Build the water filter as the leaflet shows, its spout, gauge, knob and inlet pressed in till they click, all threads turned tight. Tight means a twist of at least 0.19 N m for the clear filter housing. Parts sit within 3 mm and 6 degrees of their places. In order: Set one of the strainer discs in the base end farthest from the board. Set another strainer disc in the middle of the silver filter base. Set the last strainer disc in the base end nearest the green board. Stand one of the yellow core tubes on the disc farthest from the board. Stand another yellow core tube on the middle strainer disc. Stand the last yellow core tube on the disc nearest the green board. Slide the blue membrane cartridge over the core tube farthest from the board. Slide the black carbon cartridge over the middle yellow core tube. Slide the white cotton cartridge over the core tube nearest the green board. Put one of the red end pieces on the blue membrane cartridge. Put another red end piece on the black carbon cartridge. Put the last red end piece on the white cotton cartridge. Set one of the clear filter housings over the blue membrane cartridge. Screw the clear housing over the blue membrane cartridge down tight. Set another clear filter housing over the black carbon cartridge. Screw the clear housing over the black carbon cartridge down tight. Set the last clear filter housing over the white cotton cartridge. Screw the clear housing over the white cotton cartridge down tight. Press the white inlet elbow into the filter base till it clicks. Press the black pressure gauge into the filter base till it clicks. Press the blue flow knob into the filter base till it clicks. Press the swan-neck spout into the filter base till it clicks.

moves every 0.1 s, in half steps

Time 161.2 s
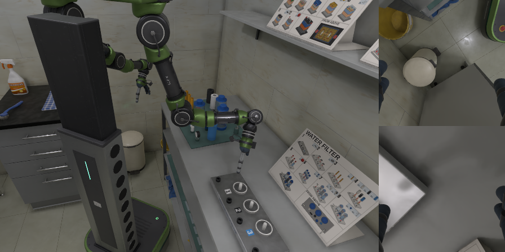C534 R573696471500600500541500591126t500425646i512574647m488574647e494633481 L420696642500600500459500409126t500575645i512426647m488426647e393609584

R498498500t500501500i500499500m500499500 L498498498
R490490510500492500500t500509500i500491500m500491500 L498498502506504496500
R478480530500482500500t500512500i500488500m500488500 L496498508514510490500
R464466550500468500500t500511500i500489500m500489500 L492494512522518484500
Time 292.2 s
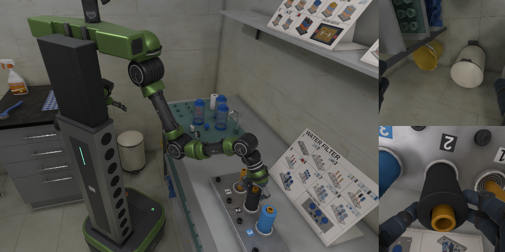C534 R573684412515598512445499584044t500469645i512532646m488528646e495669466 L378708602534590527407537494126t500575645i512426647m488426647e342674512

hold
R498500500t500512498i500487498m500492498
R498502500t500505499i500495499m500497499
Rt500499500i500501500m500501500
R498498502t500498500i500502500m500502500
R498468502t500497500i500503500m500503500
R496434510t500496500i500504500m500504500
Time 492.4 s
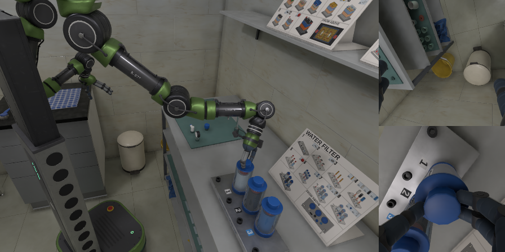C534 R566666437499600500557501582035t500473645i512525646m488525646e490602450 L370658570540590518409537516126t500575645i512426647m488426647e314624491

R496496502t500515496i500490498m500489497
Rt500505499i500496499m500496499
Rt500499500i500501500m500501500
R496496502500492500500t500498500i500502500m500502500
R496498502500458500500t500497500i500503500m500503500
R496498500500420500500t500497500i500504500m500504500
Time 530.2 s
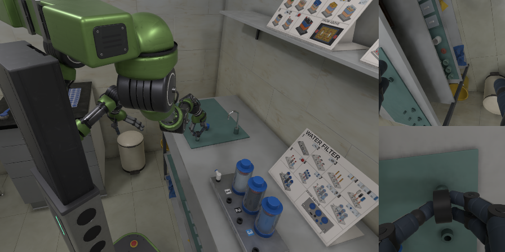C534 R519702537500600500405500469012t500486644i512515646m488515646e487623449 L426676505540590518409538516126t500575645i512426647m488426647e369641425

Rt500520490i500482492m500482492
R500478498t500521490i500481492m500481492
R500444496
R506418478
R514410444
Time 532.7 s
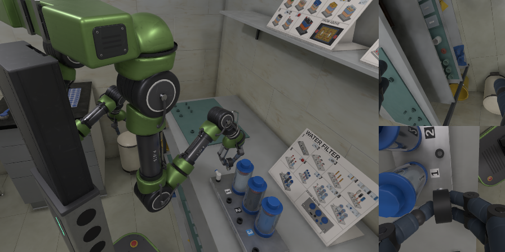C534 R548663431499600500404499473012t500486644i512515646m488515646e472651381 L426675505540590518409538516126t500575645i512426647m488426647e370642425

R518606420
R512620444
R506614464
R502596480
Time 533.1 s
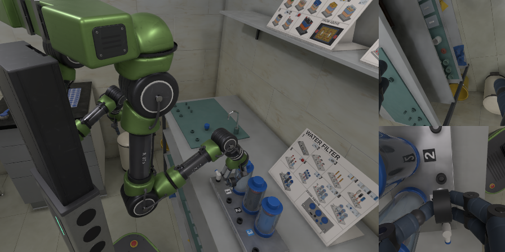C534 R550680420499600500404499473012t500486644i512515646m488515646e462650376 L426675505540590518409537516126t500575645i512426647m488426647e369642426

R500568492
R500540498
R498518498
hold
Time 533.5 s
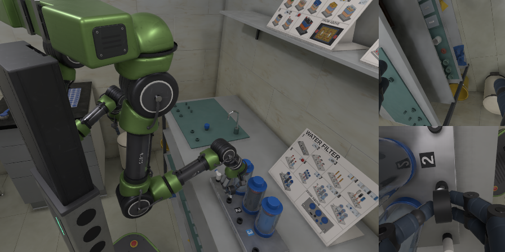C534 R551688419499600500404499473012t500486644i512515646m488515646e459649375 L426675505540590518409537516126t500575645i512426647m488426647e369642426

hold
hold
hold
R500502500500500502500
R502506502500500506500
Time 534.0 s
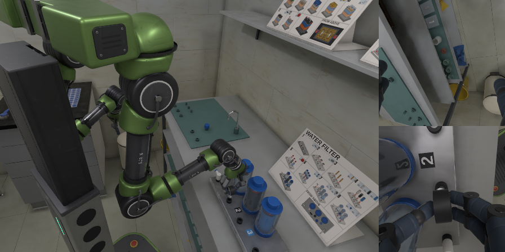C534 R550689419499600500404499473012t500486644i512515646m488515646e459649375 L426675505540590518409537516126t500575645i512426647m488426647e369642426

R502510502500500508500
R500512502
R500514500
R498514500500500502500
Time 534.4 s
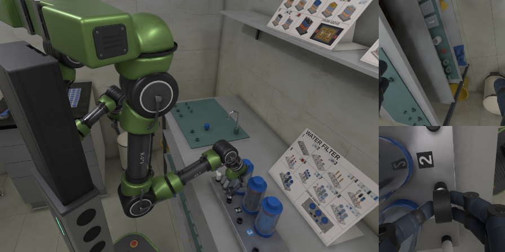C534 R551691419495600499404495473012t500486644i512515646m488515646e461650376 L426675505540590518409537516126t500575645i512426647m488426647e369642426

R498514500
R498514500
R498516500
R500516500
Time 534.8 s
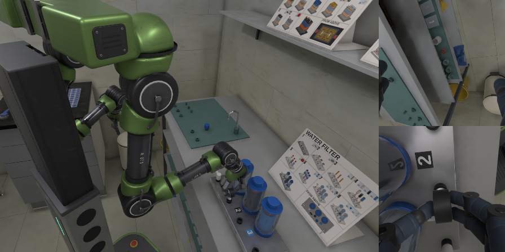C534 R550693419495600499404495473012t500486644i512515646m488515646e461650376 L426675505540590518409537516126t500575645i512426647m488426647e369642426

R500516500
R500514500
R498514498
R498514498
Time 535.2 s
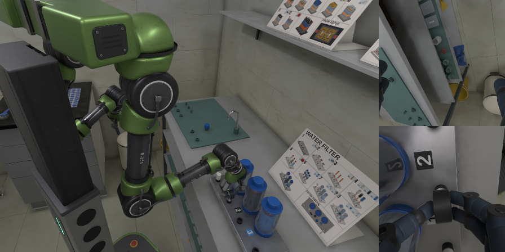C534 R551695419495600500404495473012t500486644i512515646m488515646e460650376 L426675505540590518409537516126t500575645i512426647m488426647e369642426

R498516498
R498522498
R500524498
R500524498t500519491
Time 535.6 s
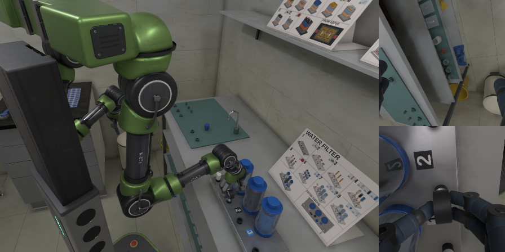C534 R550696419496600500404496473012t500486644i512515646m488515646e460650376 L425675505540590518409538516126t500575645i512426647m488426647e369641426

R500522498
Rt500521490i500482493m500482493
Rt500522489i500481492m500481492
Ri500480492m500480492
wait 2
R498516498
R498510498
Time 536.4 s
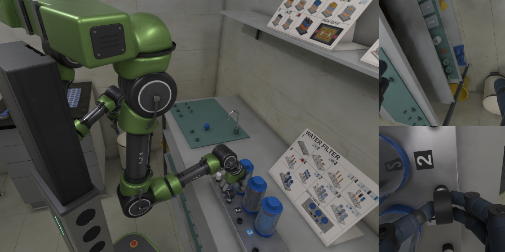C534 R551696419495600500404496473011t500487643i512515645m488516646e461650376 L425675505540590518409538516126t500575645i512426647m488426647e369642426

R498506498
R498502498
R498496498
R498494498
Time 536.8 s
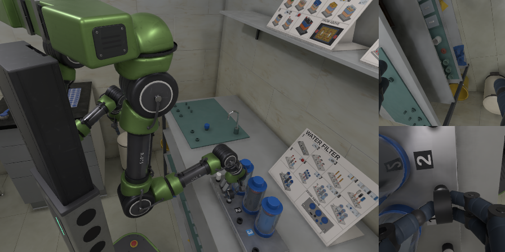C534 R551696419495600500404495473012t500487643i512515646m488516646e461650376 L426675505540590518409537516126t500575645i512426647m488426647e370642426

R498492498
hold
R500490498
hold
R500488498t500522489i500481492m500481492
R498498498
hold
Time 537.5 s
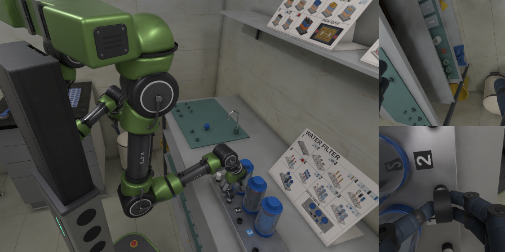C534 R551695419495600499404495473012t500486644i512515646m488515646e460650376 L426675505540590518409537516126t500575645i512426647m488426647e370642426

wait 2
Rt500521489i500482492m500482492
hold
Rt500515493i500487495m500487495
Rt500504499i500496499m500496499
Rt500499500i500501500m500501500
R500498498t500498500i500502500m500502500
R500492498t500497500i500503500m500503500
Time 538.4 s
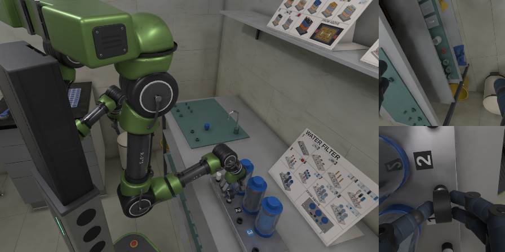C534 R550695419495600499404495473017t500483644i512517646m488517647e460650376 L426675505540590518409537516126t500575645i512426647m488426647e369642426

R500462498t500496500i500505500m500505500
R500424500t500486501i500513500m500513500
R500388504t500486501i500513500m500512500
R500366510
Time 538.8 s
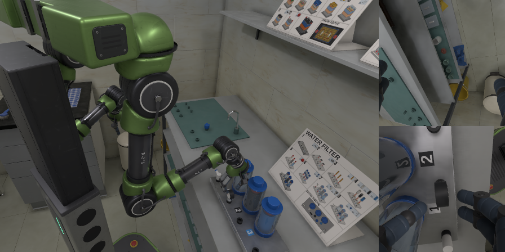C534 R551684419495600500404495473041t500471645i512529647m488528647e462650376 L426675505540590518409537516126t500575645i512426647m488426647e369642426

R504356524500502500500
R508358540500506500500m500502500
R514370564500510500500
R520390586500512500500
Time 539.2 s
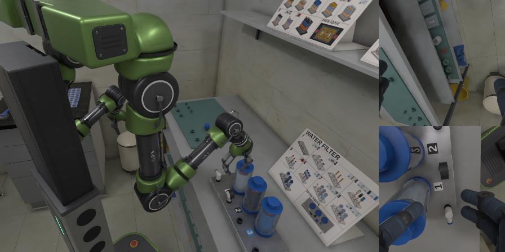C534 R552662426496600500403496476046t500468645i512532647m488531647e473651382 L426675505540590518409537516126t500575645i512426647m488426647e369642426

R524426612500508498500
R528466628500502498500t500499500
R530510636500496498500
R530542636500492498500
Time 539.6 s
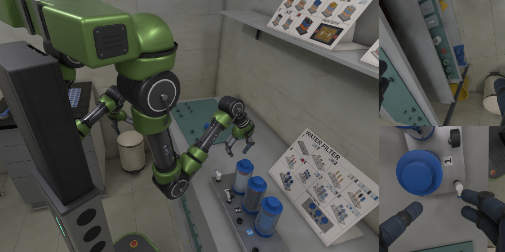C534 R557656443497600499402497478047t500468645i512532647m488531647e488650394 L426675505540590518409537516126t500575645i512426647m488426647e369642426

R528562632500492498500
R528570630502490496500
R528574628502492496500
R528576626502494496500
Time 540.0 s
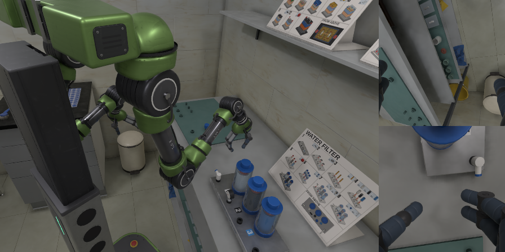C534 R561667464498600499404497474047t500467645i512532647m488531647e493647403 L426675505540590518409537516126t500575645i512426647m488426647e369642426

R526574620
R524568610502500496500
R520554590
R516540568
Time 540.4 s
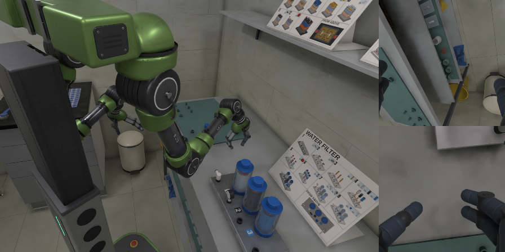C534 R566678484499600499404499473047t500467645i512532647m488531647e498644412 L426675505540590518409537516126t500575645i512426647m488426647e369642425

R508524540
hold
R500504504502500498500
hold
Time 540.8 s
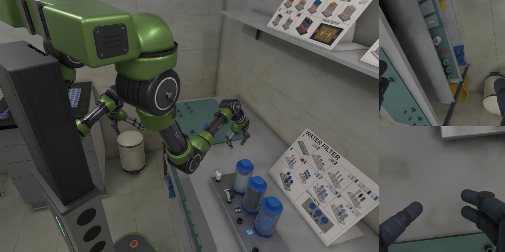C534 R567681487500600499404499473047t500467645i512532647m488531647e499642415 L426675505540590518409537516126t500575645i512426647m488426647e369641425

hold
hold
B501501501
B506506507
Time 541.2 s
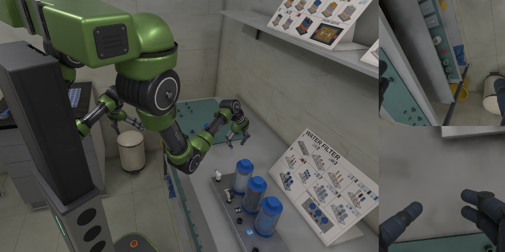C534 R566681488500600500404500473047t500467645i512532647m488531647e499642415 L426675505540590518409537516126t500575645i512426647m488426647e369642426

B516516517
B526527527
B533536536
B538542542
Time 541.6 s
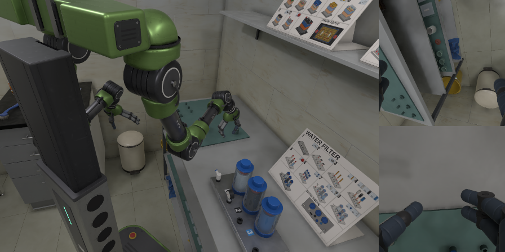C534 R557681517500600500407500464047t500467645i512532647m488531647e497642435 L416675521538590522408537508126t500575645i512426647m488426647e367642435

B540544545
B539543544
R500496492 B535538540
B529531532
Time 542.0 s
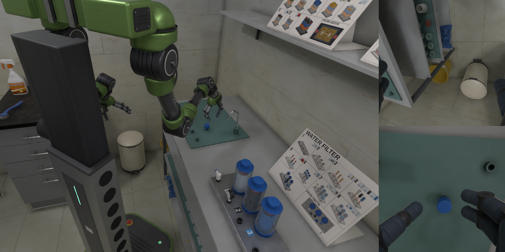C534 R540681558500600499412500453047t500467645i512532647m488531647e490642469 L398676545535590526407538496126t500575645i512426647m488426647e361641453

B520521523
B510511512
hold
hold
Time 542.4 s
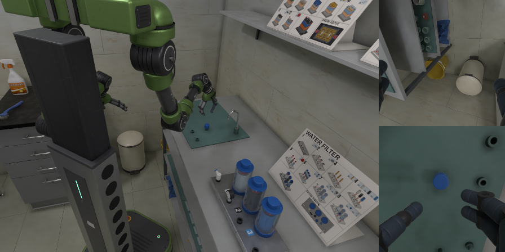C534 R534681567500600499413500450047t500467645i512532647m488531647e487643480 L394676550535590527408538493126t500575645i512426647m488426647e358641458

hold
hold
hold
hold
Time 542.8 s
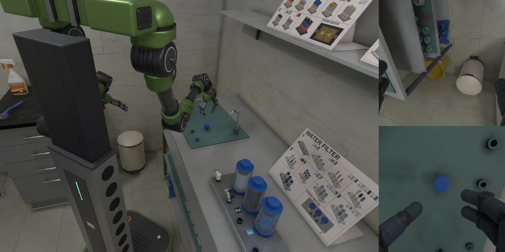C534 R535681566500600500413500450047t500467645i512532647m488531647e487642480 L394675549534590527407537493126t500575645i512426647m488426647e359642458

hold
hold
hold
hold
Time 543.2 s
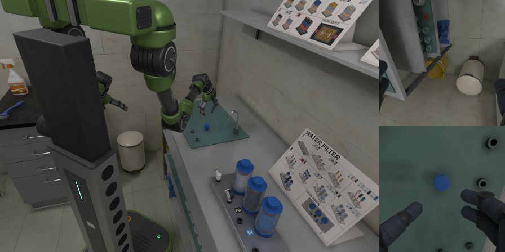C534 R535681566500600500413500450047t500467645i512532647m488531647e487642480 L394675549534590527408537493126t500575645i512426647m488426647e359641458

hold
hold
R500530500
R502560500
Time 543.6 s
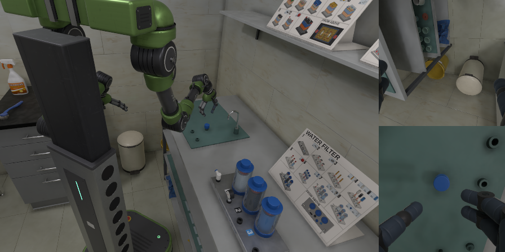C534 R535683567500600499413500450047t500467645i512532647m488531647e487642480 L394676549534590527408537493126t500575645i512426647m488426647e359642458

R502576498
R500570498502500500500
R500546496
hold
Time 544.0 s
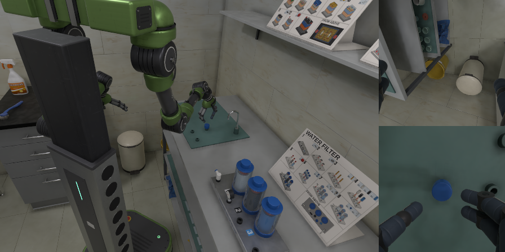C534 R535693566500600500413500450047t500467645i512532647m488531647e487643479 L394675549534590527408537493126t500575645i512426647m488426647e359642458

hold
R498502498
hold
hold
R500512498
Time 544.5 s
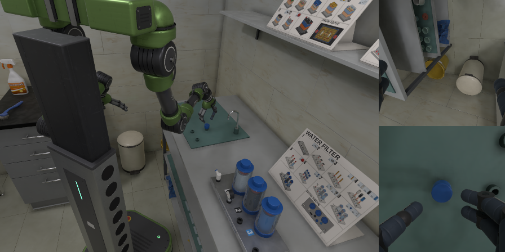C534 R535694566500600500413500450047t500467645i512532647m488531647e486643478 L394675549534590527408537493126t500575645i512426647m488426647e359642458

R500524496500502500500
R500534496
R498540496
R498542498
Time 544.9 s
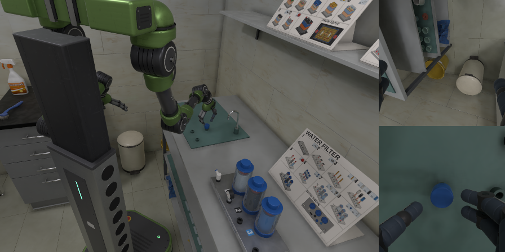C534 R535698566500600500413500451047t500467645i512532647m488531647e486643478 L394675549534590527408537493126t500575645i512426647m488426647e359642458

R498540498
R500532498
R500526498
hold
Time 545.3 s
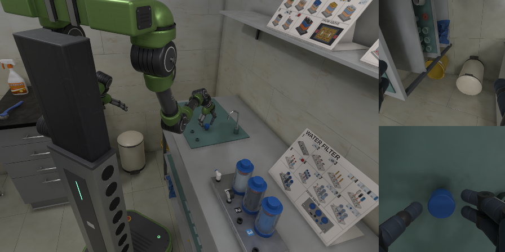C534 R535704566500600500413500451047t500467645i512532647m488531647e486643478 L394675549534590527408537493126t500575645i512426647m488426647e359642458

hold
hold
hold
Rt500504500i500496500m500496500
Rt500512500i500488500m500488500
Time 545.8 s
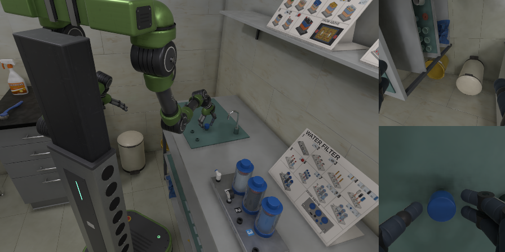C534 R535705566500600500413500451047t500467645i512532647m488531647e486643478 L394675549534590527408537493126t500575645i512426647m488426647e359642458

Ri500488500m500488500
Rt500502500i500498500m500498500
Rt500507498i500494498m500494498
Rt500514494i500489496m500489496
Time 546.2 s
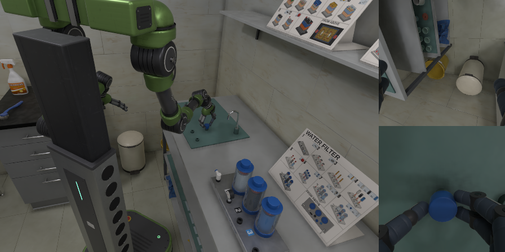C534 R535705566500600500413500451029t500476645i512523646m488522647e486643478 L394675549534590527408537493126t500575645i512426647m488426647e359642458

Rt500520493i500484495m500484495
hold
R498494498t500516494
R500464494500502500500
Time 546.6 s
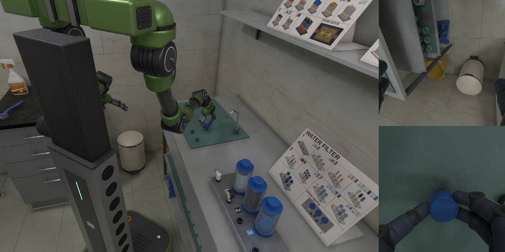C534 R535705566500600500413500451024t500479644i512521646m488520646e486643478 L394675549534590527408537493126t500575645i512426647m488426647e359642458

R500432482500504500500
R506420446500514500500
R510424406500526500500
R514436374500536500500
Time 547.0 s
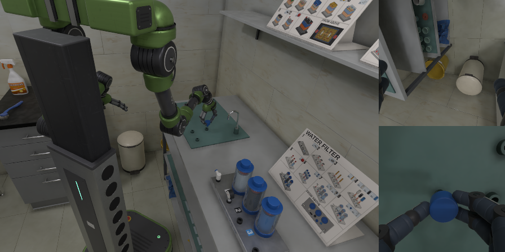C534 R536696562500600500411500454024t500479644i512521646m488520646e485645473 L394676549534590527408537493126t500575645i512426647m488426647e359641458

R516444360500540500500
R518450354498542500500
R518452352498542502500
R518454350498542502500
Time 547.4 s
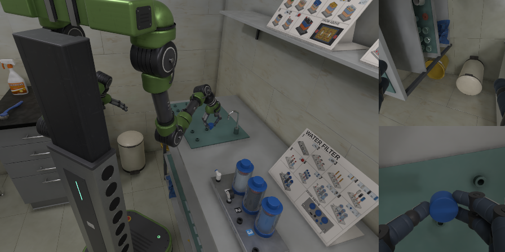C534 R539686538500600501403500477024t500479644i512521646m488520646e481649460 L394675549534590527408537493126t500575645i512426647m488426647e359642458

R518454350498542500500
R516454350498542500500
R516454350498542500500
R516454350498542500500
